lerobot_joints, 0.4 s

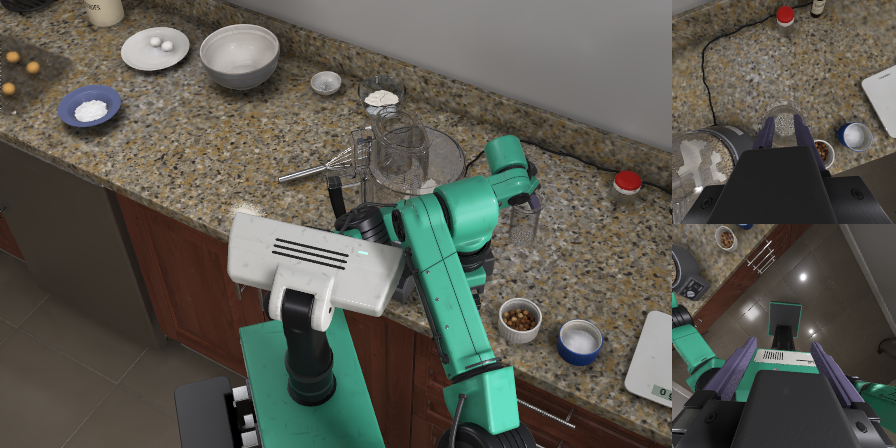R joints 144 13 -73 85 146 -114 94, 270 28 572, 0 0 -100, 0 -100 0, 80. L joints 52 49 -32 75 41 -85 36, 598 468 249, 40 23 -89, 49 -87 0, 28. Torso joints 945. Camera -26 -650 1611, 13 65 -75, 97 -24 -4
{"right_j1.pos": 143.6, "right_j2.pos": 13.0, "right_j3.pos": -72.5, "right_j4.pos": 85.3, "right_j5.pos": 145.8, "right_j6.pos": -114.4, "right_j7.pos": 94.2, "right_grip.pos": 100, "left_j1.pos": 51.9, "left_j2.pos": 48.6, "left_j3.pos": -31.8, "left_j4.pos": 74.7, "left_j5.pos": 41.5, "left_j6.pos": -85.5, "left_j7.pos": 35.8, "left_grip.pos": 35, "t1.pos": 945.0}

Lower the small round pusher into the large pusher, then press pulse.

{"right_j1.pos": 143.5, "right_j2.pos": 13.1, "right_j3.pos": -72.5, "right_j4.pos": 85.3, "right_j5.pos": 145.7, "right_j6.pos": -114.4, "right_j7.pos": 94.1, "right_grip.pos": 100, "left_j1.pos": 56.3, "left_j2.pos": 53.6, "left_j3.pos": -28.3, "left_j4.pos": 88.1, "left_j5.pos": 44.1, "left_j6.pos": -101.7, "left_j7.pos": 42.9, "left_grip.pos": 42, "t1.pos": 945.1}
